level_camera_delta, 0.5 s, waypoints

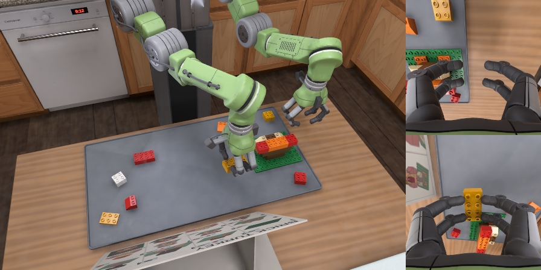R 90 708 498, 0 100 0, -41 0 91, 25, tips 18 -21 130, 18 20 130, -18 20 130, -18 -21 130. L 319 728 676, 0 100 -1, 97 0 24, 34, tips 18 25 131, 18 -25 130, -18 -25 130, -18 25 131. Base. Camera 806, 0 76 65, 100 0 0

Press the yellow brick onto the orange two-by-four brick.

R612494576500512500485t500506497i500490496m500490495r500511495 L522514541501392501501t500500500i500500500m500500500r500500500 B500500500
